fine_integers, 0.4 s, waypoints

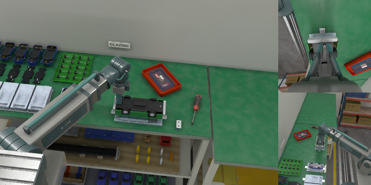R 496 -297 95, 6 0 -100, 100 0 6, 8. Base. Camera -562 -425 1337, 67 2 -74, 9 -99 5
49594,-29702,9512,21918,21969,686,802,0,0,0

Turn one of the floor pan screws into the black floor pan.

49218,-29706,9426,21936,21976,648,762,0,1,-1
